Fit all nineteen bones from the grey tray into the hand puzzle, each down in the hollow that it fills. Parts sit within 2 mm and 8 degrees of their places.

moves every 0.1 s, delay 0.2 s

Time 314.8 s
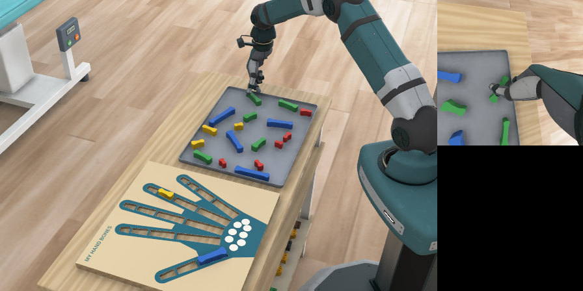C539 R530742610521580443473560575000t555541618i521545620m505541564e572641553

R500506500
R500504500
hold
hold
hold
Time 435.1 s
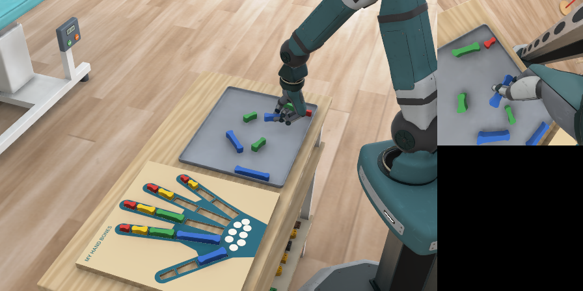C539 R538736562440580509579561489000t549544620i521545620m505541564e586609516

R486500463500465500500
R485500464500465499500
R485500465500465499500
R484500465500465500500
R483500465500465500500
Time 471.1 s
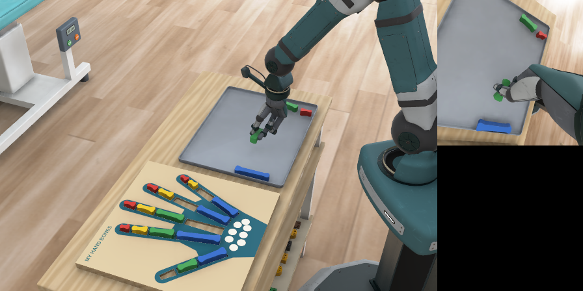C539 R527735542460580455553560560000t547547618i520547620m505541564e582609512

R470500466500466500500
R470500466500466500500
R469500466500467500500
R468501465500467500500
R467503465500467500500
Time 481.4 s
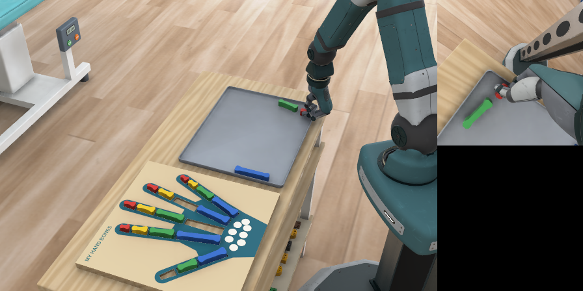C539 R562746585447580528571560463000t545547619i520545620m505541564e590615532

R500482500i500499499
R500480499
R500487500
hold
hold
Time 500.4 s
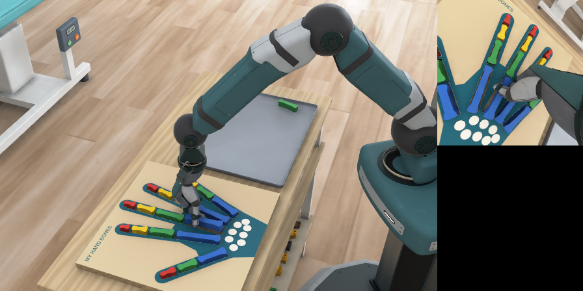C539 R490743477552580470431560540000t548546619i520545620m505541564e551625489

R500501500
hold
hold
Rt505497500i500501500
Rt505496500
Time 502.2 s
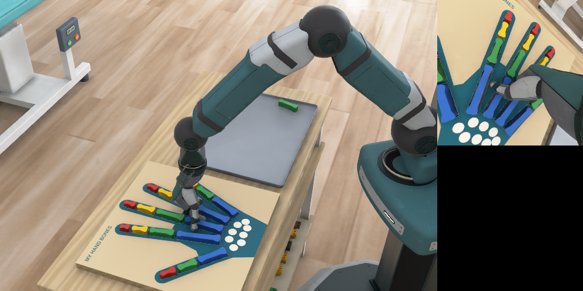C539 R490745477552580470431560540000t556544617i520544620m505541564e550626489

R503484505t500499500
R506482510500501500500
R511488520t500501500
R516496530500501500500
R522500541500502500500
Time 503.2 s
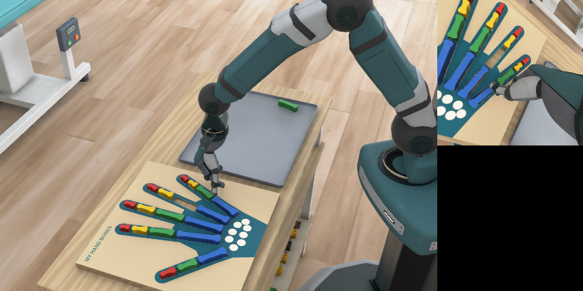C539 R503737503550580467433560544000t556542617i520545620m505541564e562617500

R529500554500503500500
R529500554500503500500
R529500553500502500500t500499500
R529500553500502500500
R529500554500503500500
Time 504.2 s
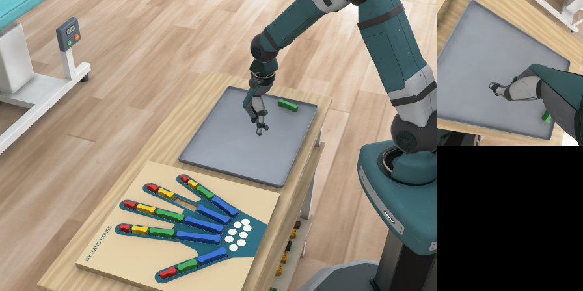C539 R534737561546580461439560551000t556542617i520545620m505541564e575617525

R529503554500502500500t500499500
R528506553500502500500
R524508545501502500500
R518507535501502500500t500501500
R512506523
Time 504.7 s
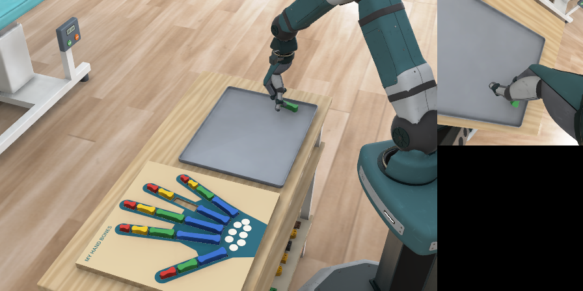C539 R549738590544579458442561554000t556542617i520545620m505541564e580623540

R507505514
R503503507
R501500502500500500500t500499500
hold
hold
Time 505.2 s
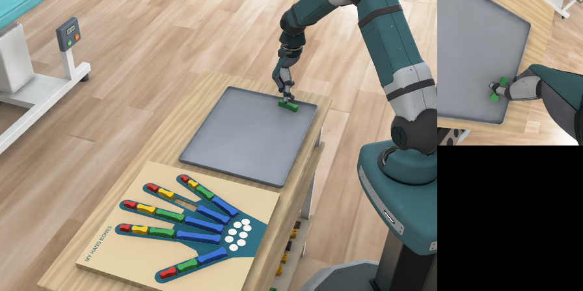C539 R555741602543580458443560556000t556543617i520545620m505541564e582629547

hold
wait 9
R500506499t500499500
R500511499
R499511500
R499509500t500499500
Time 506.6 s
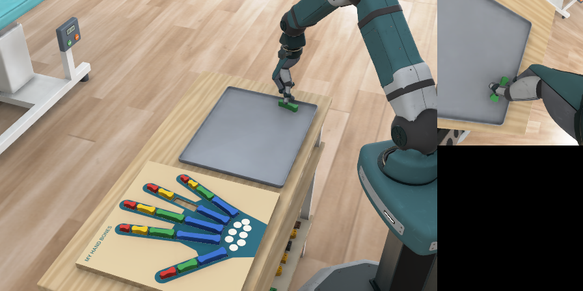C539 R555743602543580458443560556000t556541617i520545620m505541564e582629548

R500506500
R500504500
hold
Rt500501500
hold
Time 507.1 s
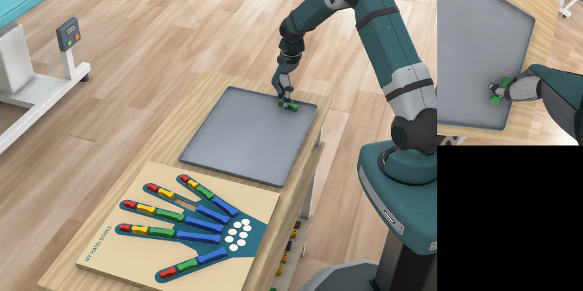C539 R554747602543580458443560556000t556540617i520545620m505541564e581631549

hold
Rt497503500
hold
Rt497503500
Rt497503500
hold
Rt497502501
hold
Rt497500501
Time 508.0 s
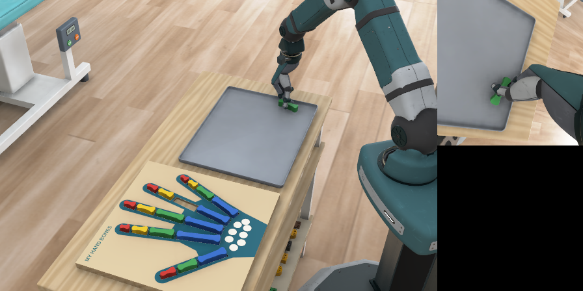C539 R554747602543580458443560556000t552545617i520545620m505541564e581631549

hold
Rt497499501
hold
Rt497500501
Rt497501500
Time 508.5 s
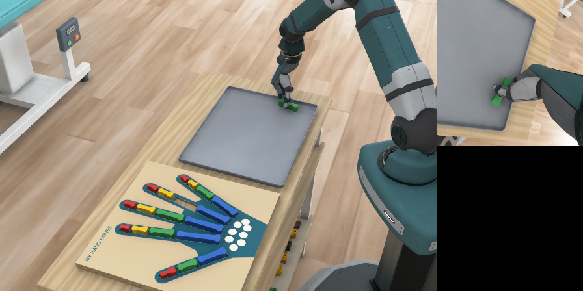C539 R554747602543580458443560556000t548545618i520545620m505541564e581631549

Rt497503500
hold
Rt498502500
hold
R501495500
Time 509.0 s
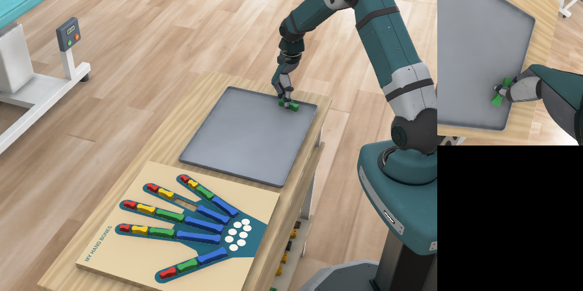C539 R554747602543580458443560556000t547546619i520545620m505541564e581631549

R501488500
R500482500
R499480500
R500486500
hold
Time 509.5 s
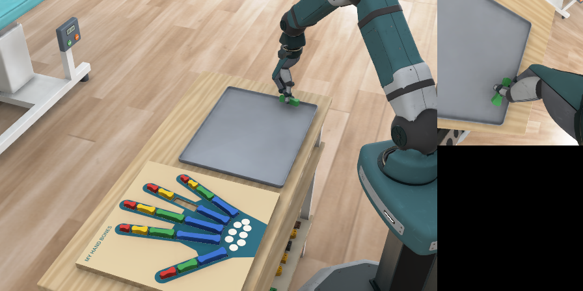C539 R555741602543580458443560556000t547546619i520546620m505541564e582629548

R500500500
hold
hold
hold
R497494496
R494489491
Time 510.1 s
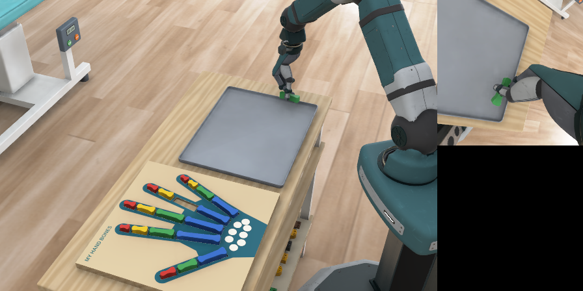C539 R555739602543580458443560556000t547546619i520546620m505541564e583627546

R488491483
R482497475
R475500466
R471500459
R469500455500499500500
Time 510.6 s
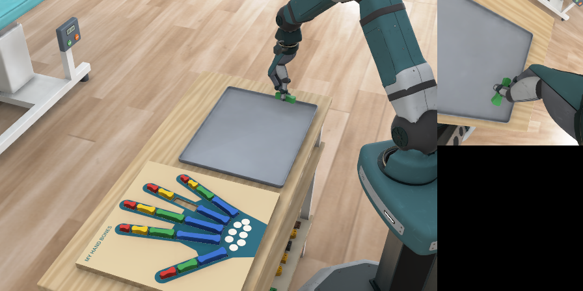C539 R550736595543580458443560556000t547546619i520546620m505541564e581624541

R468500455
R468500455
R468500455
R468499455500500500500
R468500455
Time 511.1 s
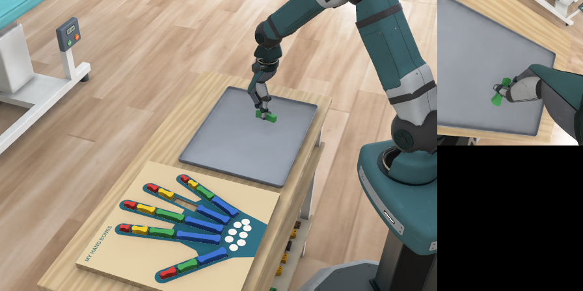C539 R533736571544580459442560555000t547546619i520546620m505541564e575619529

R468500455500499500500
R467500455
R468500455
R468500456
R467499456500500500500
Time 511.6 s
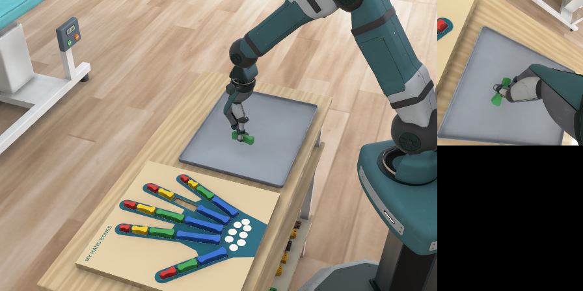C539 R516736545544580459441560554000t547546619i520546620m505541564e568618518

R468499455
R468500455500499500500
R468501456
R467502456
R469503457
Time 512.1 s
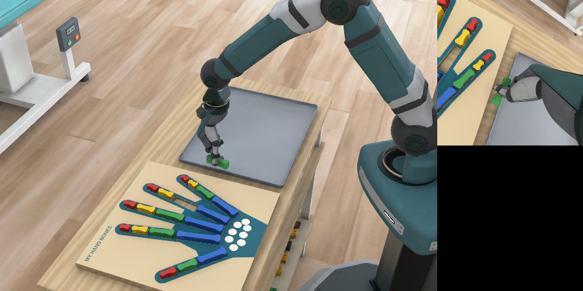C539 R499736520545580459441560554000t547546619i520546620m505541564e560620508

R473503462
R479503471
R486503481
R492502489
R495502493500499501500
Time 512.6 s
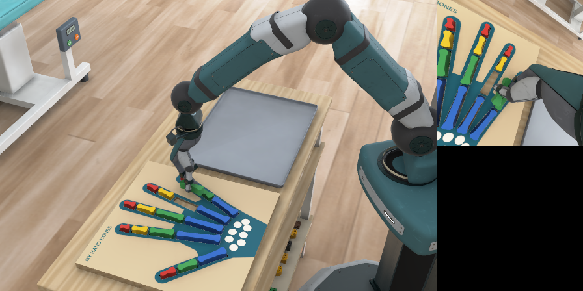C539 R485737499545580460441561553000t547546619i520546620m505541564e552625499

R496502495
R498502497
R499503499
R500503499
hold
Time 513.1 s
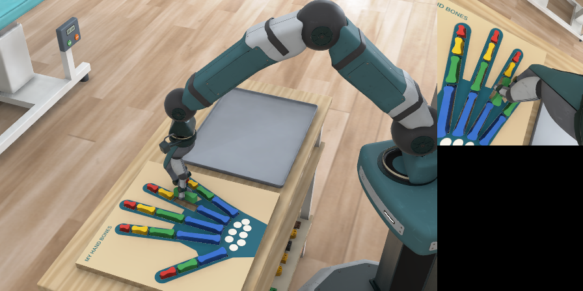C539 R482738494545580460440560553000t547546619i520546620m505541564e550627497

hold
hold
hold
R500501502
R500502503500501500500
R500503502
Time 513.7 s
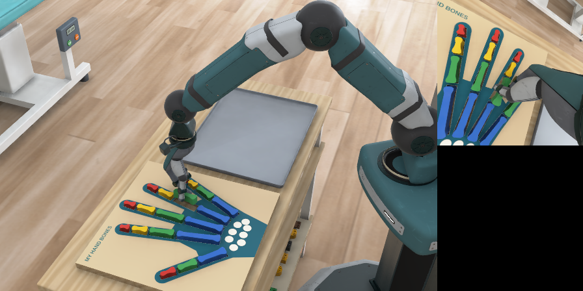C539 R482739494545580460440560553000t547546619i520546620m505541564e549627497

R500503499
R500504498
R500504498
R500503499
R500503500
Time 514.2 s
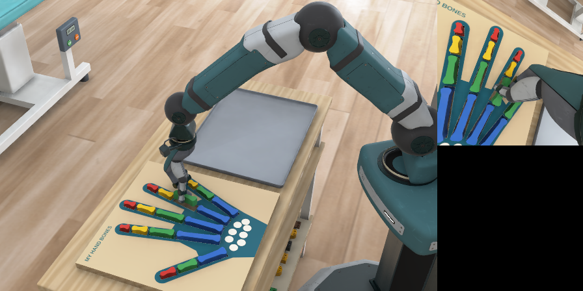C539 R482741494544580460441560554000t547546619i520546620m505541564e549628497

R500505500
R500506500
R500506500
R500505500
R500503500
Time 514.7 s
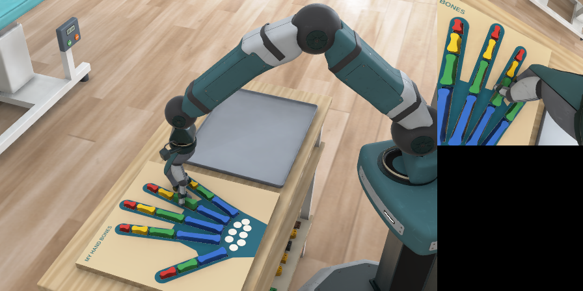C539 R482743494544580460441560554000t547546619i520546620m505541564e548629497

hold
hold
Rt513493498
Rt514490499i500499500
Rt514489498i500498499
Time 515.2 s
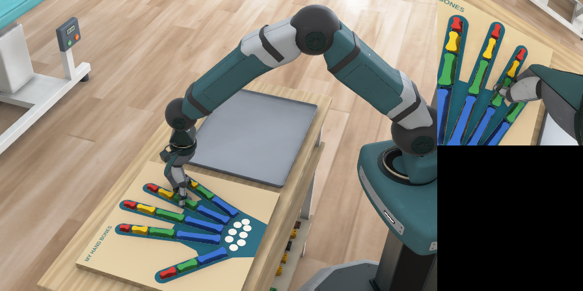C539 R482745494544580460440560554000t547546619i520546620m505541564e547630497

Rt509500497i500499500
Rt501504499i500501500
Rt495505500i500501500
Rt493503502
Rt495501501
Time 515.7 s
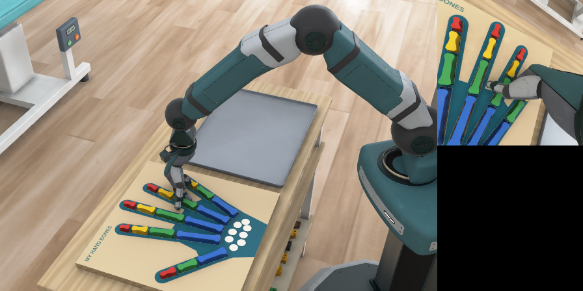C539 R482745494544580460441560554000t562540616i520545619m505541564e547630497

Rt497500501
hold
hold
R500494500
R501488501
R501482501
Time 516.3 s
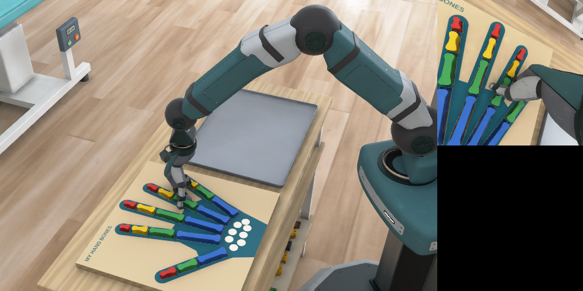C539 R482745494544580460441560554000t555542618i520545619m505541564e547630497

R500480500
R500481500
R500484500
R500491500
hold
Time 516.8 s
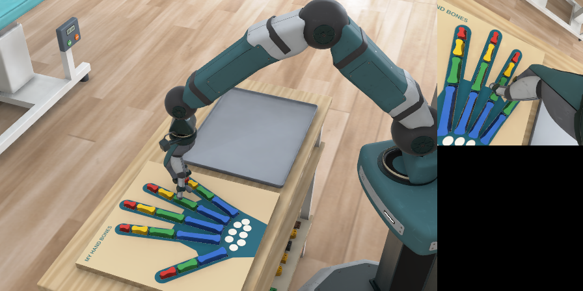C539 R482736494544580460440560554000t555542618i520545619m505541564e551626497

hold
R504491502t488494504i501518505m500496514
R510482506500500502500t466475507i501534506m499517551
R519479510501500504500t467465506i500541505m499545557
R528479515501500505500t476465502i500533501m499557542
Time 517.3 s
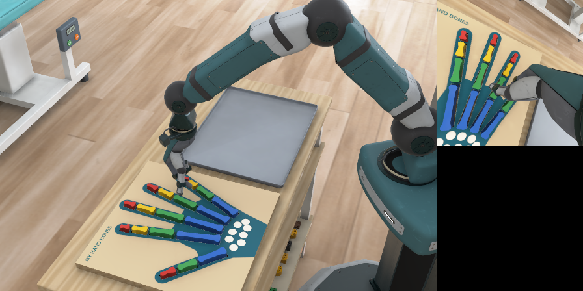C539 R482732495544580460441560554000t553541619i521548621m505539567e553624497

R538479520501500507500t486478500i500519500
R546479525502501508500t493489499m500519502
R550478526503501509500
R550476526504500509500
R551473527505500508500
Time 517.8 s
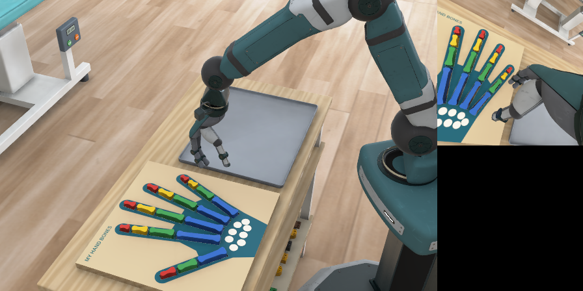C539 R499721504534586461434551555078t516500625i521594626m504593625e574610498

R549471527505500507500
R542475523505500506500
R533480519505500504500
R522486514503500502500
R514492510502500501500
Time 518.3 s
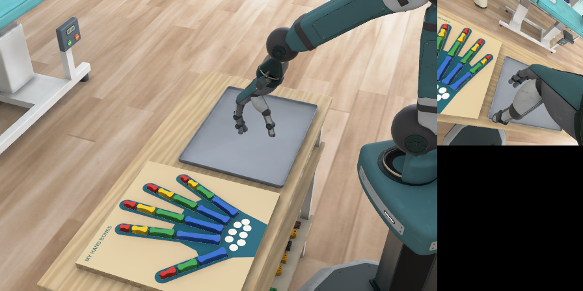C539 R524707518519593469428535560080t515499624i521594626m504595625e608602493

R507497506
hold
R500499502
hold
hold
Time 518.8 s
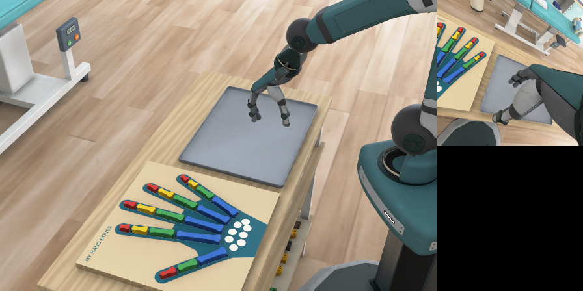C539 R531703522516595472427530561080t515499624i521594626m504595625e616603489

R500500500
hold
hold
hold
hold
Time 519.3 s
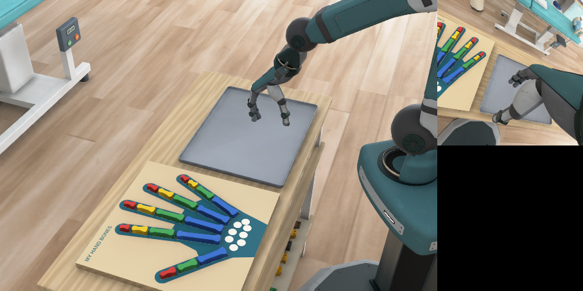C539 R531703522516595472427531561080t515499624i521594626m504595625e616602489

hold
hold
hold
hold
hold
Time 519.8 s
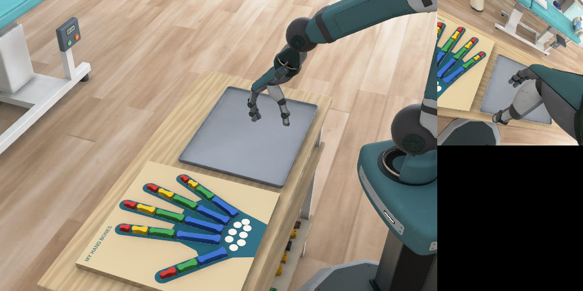C539 R531703522516595472427531561080t515499624i521594626m504595625e616602489

done
